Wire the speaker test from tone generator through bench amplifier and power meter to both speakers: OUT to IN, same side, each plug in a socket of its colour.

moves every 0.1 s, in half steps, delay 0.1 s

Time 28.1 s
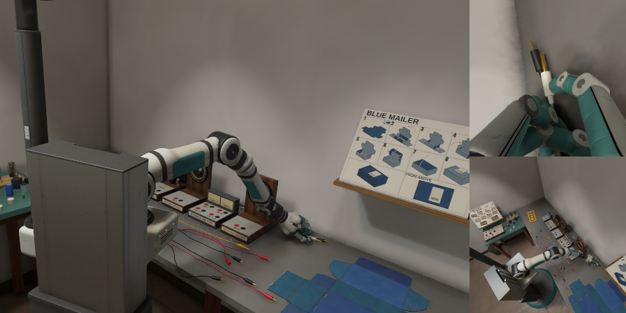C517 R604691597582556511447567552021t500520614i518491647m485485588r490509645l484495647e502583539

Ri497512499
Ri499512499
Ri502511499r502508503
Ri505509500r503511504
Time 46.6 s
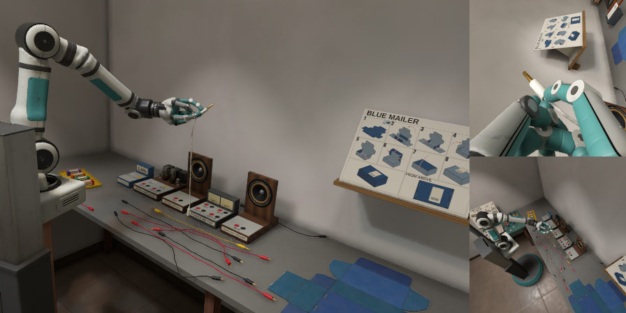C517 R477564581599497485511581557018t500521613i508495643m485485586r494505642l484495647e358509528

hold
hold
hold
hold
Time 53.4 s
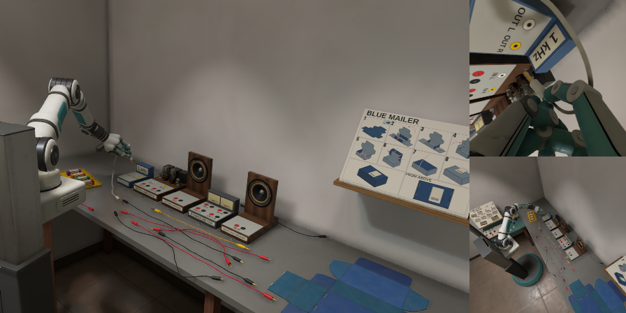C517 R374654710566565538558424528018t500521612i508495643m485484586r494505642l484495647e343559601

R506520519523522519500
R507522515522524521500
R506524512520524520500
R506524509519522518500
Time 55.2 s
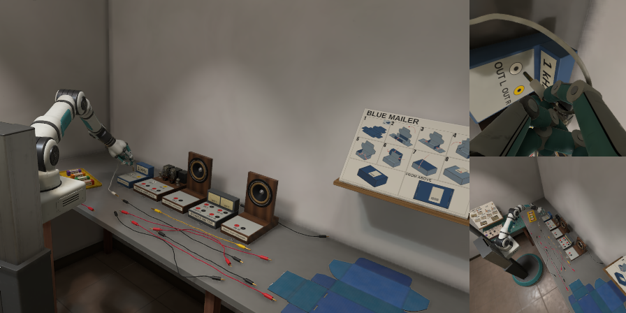C517 R376664716560571536579441484018t500521612i508495643m485484586r494505642l484495647e346569605

R500506497494500508500
R500516497490500517500
R504514498
R507508497
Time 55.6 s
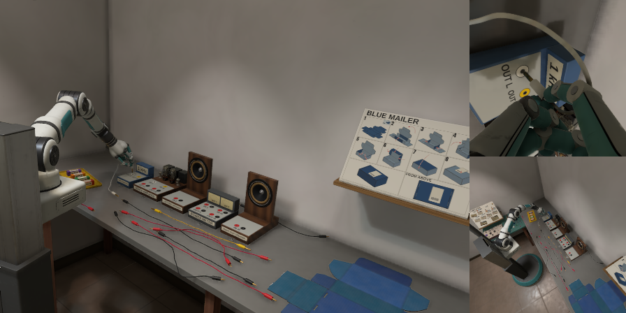C517 R376667716555577533583447486018t500522613i508495643m485484586r494505642l484495647e347570605

R508506496499500502500
R508506496
R505506496
R501508496
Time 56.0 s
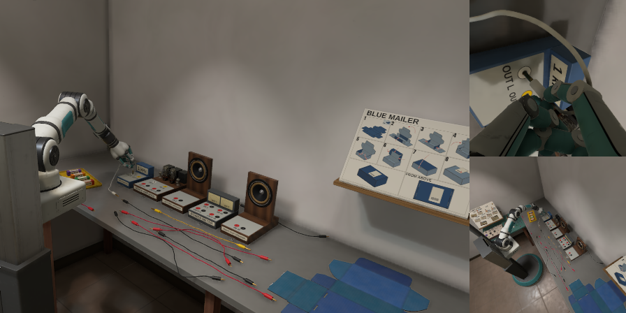C517 R377669716554578532584447486018t500521612i508495643m485484586r494505642l484495647e348571606

hold
R500500497
hold
hold
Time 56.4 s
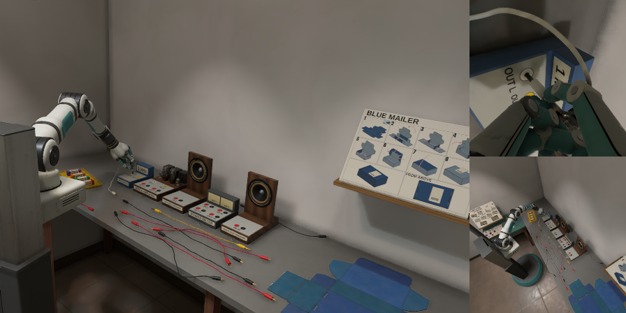C517 R377670716554578532584447486018t500522612i508495643m485484586r494505642l484495647e348572606

R501500498
R501504498
R501510496
R501516496
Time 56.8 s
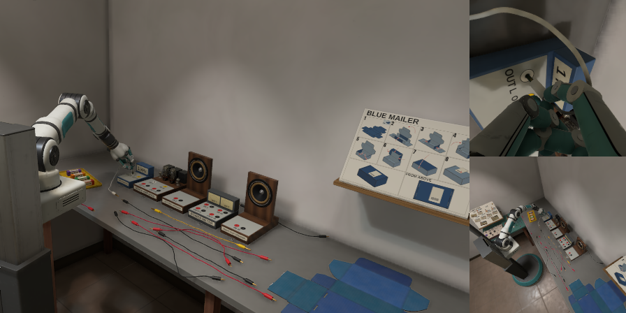C517 R377671716554578533584447486018t500521613i508496643m485484585r494505642l484495647e348572606

R499520494
R498520496
R497520493
R497524493
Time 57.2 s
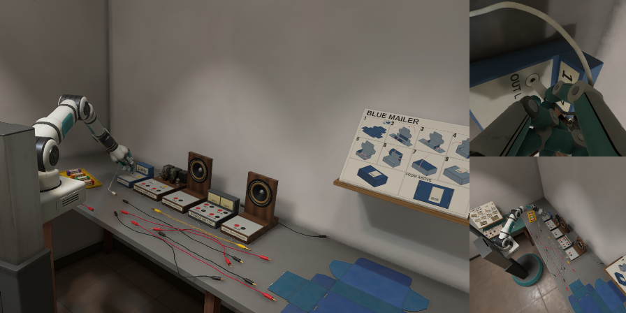C517 R376674716554577533584447486019t500522612i509497643m485484586r495507642l484495647e348574607

R497524493
R497524493
R497524493i486502492r507488491
R499524492i486500492m503499508
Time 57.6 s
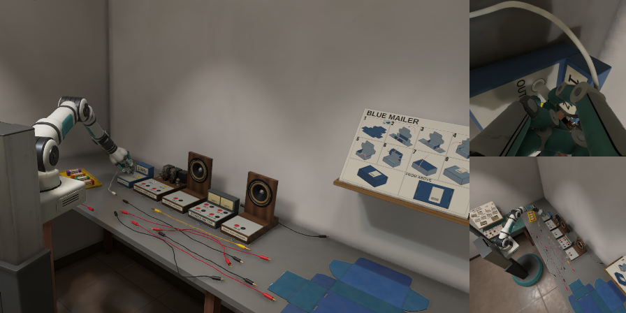C517 R376677715554577533584447486020t500522613i511501643m485484585r496510643l484495647e347576607

R500522493i486501492r507487491
hold
hold
R503516495
R507510497
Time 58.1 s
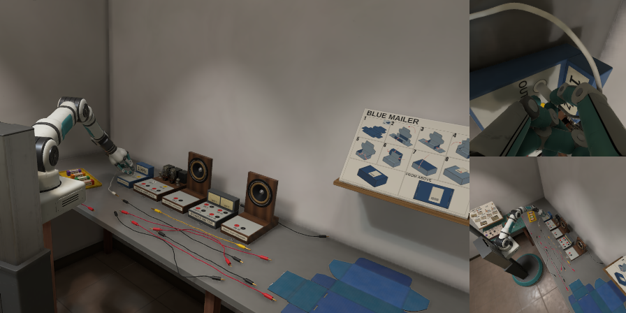C517 R375677715555577533583447486021t500521612i511502643m484484586r497511644l484495647e347576607

R508500499
R510492500
R508490499
R507492497
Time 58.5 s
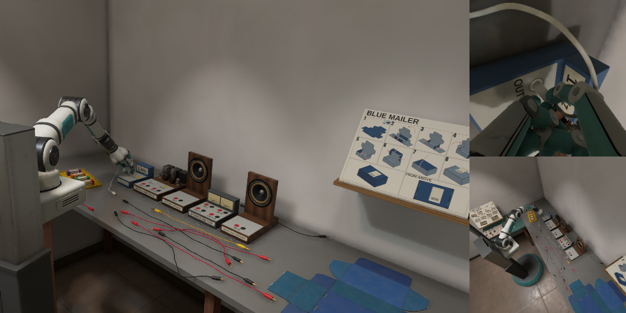C517 R376676716554577533584447486020t500522613i508498643m484484585r493507643l484495647e348576607

R505492496r510492492
Ri489507493
hold
Ri489508492r509494494
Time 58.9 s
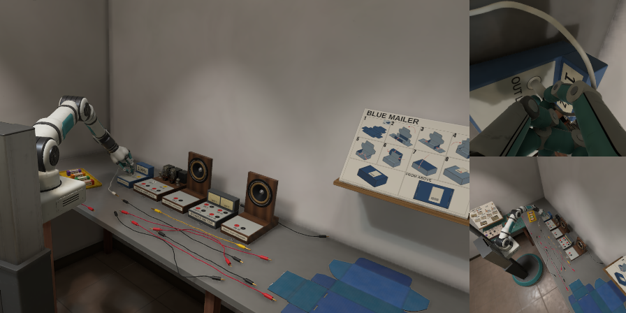C517 R377675716554578532584447486019t500521612i508496644m484484586r494505642l484495647e348575607

Ri506498500r496505500
hold
Ri506498500
Ri506498500r496505500
Ri505499502r497505503
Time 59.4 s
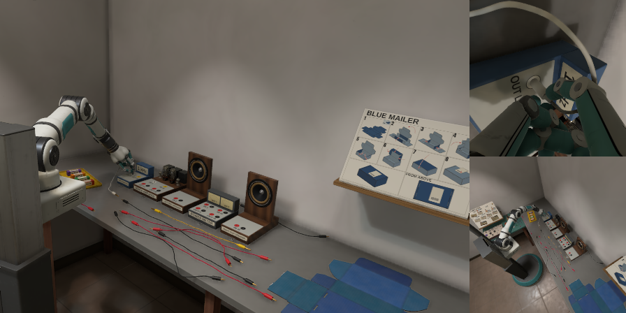C517 R377675716554578532584447486022t500522613i513494643m484484585r490509642l484495647e348575607

Ri503501502r500503503
Ri500502502r502500502
R500498497i499501502r503499502
Ri499501501r501500502
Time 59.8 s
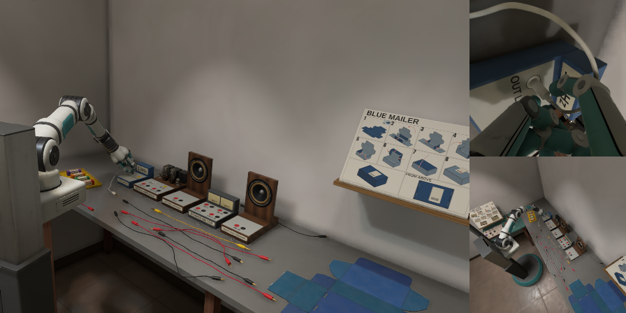C517 R377675716554578532584447486025t500522612i516494645m484484586r489513645l484495647e348575607

hold
hold
R494492491
R484486484498496499500
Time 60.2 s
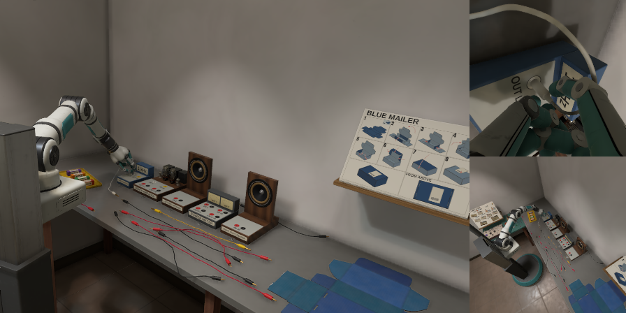C517 R377675716554578532584447486024t500522613i516495646m484484586r490513646l484495647e348575607

R473480476491488499500
R469478468486482500500
R472480467481476499500
R479484468477472498500
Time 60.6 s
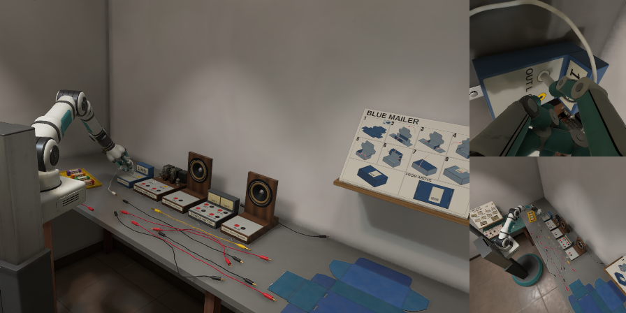C517 R372672711552579532584446496024t500522612i516495646m484484585r490513647l484495647e346568605

R483488468477470498500
R485490470477470498500
R485490472476470500500
R485488472476470500500
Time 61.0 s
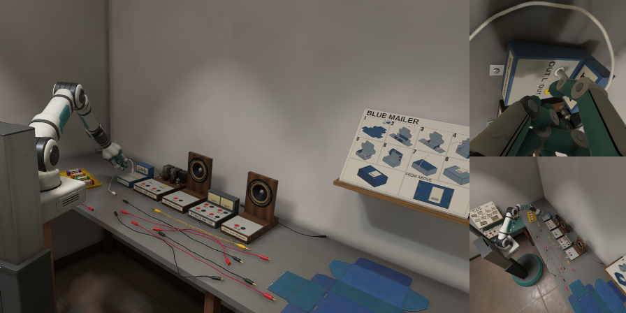C517 R366670704546584529580447527024t500522612i516495646m484484586r490513647l484495647e345559601

R485490472475470497500
R485490472475470497500
R485490470477470498500
R487490471477470498500
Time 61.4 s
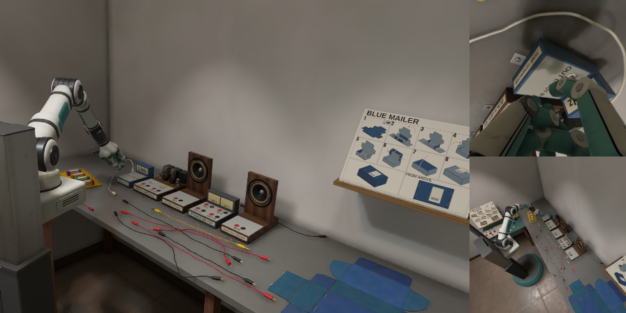C517 R363668698542588523570453554024t500522612i516495646m484483585r490513647l484495647e345555599

R485488472477470498500
R485490472476472500500
R485490472476472500500
R485490472475470497500
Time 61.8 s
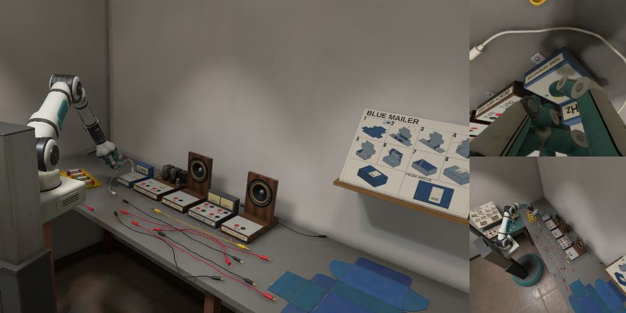C517 R359666692538591516555464575025t500522612i516495646m484484585r490513647l484495647e344553598

R485490472475468497500
R487492471477470498500
R488492472477470498500
R489492470477470498500
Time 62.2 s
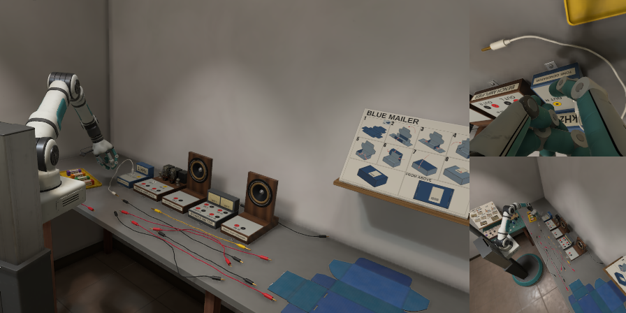C517 R356665687537592508535478591025t500522613i516495646m484483585r490513647l484495647e343551596

R491492471477470498500
R491494471477470498500
R494496471474472499500
R497498470474472499500
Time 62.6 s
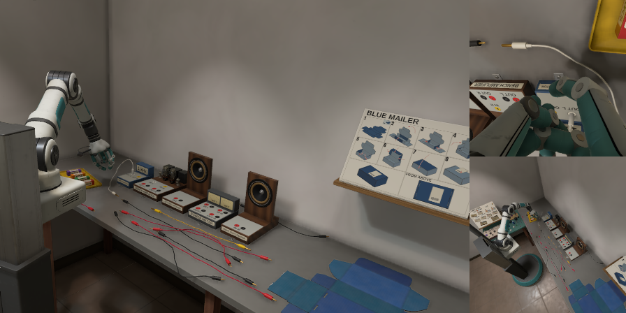C517 R354664681538593501515493599024t500522612i516495646m484483585r490513647l484495647e342550596

R499504474477470498500
R499508477477470498500
R501512481477470498500
R503516485477470498500
